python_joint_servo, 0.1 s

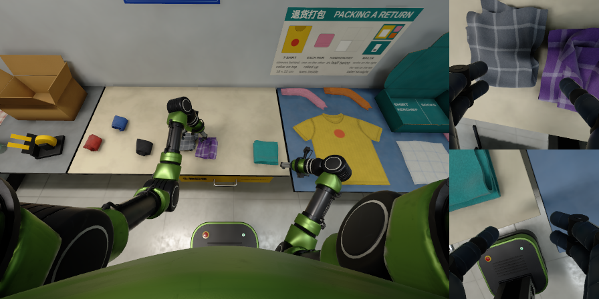R joints 33 -14 119 48 -102 78, 402 -311 891, 28 0 -96, -26 -96 -7, 55, tips 0 -36 145, 12 36 147, -12 36 147. L joints -5 19 84 27 -102 93, 578 164 880, 3 24 -97, -12 -96 -24, 78, tips 0 48 146, 12 -47 147, -12 -47 146. Torso joints 678. Base. Head 0 62. Camera 97 0 1665, 47 0 -88, 0 -100 0
right.servo_j([0.582, -0.240, 2.077, 0.835, -1.778, 1.365])
right.gripper.move(0.055)
right.move_thumb(0.000, -0.036, 0.145)
right.move_index(0.012, 0.036, 0.147)
right.move_middle(-0.012, 0.036, 0.147)
left.servo_j([-0.082, 0.328, 1.462, 0.468, -1.783, 1.628])
left.gripper.move(0.078)
left.move_thumb(0.000, 0.048, 0.146)
left.move_index(0.012, -0.047, 0.147)
left.move_middle(-0.012, -0.047, 0.146)
torso.move(0.678)
base.move(0.000, 0.000, 0.000)
head.move(0.000, 1.084)

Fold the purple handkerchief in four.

left.servo_j([-0.096, 0.320, 1.460, 0.484, -1.766, 1.637])
left.gripper.move(0.056)
left.move_thumb(0.000, 0.036, 0.146)
left.move_index(0.012, -0.035, 0.147)
left.move_middle(-0.012, -0.035, 0.146)
head.move(0.003, 1.083)
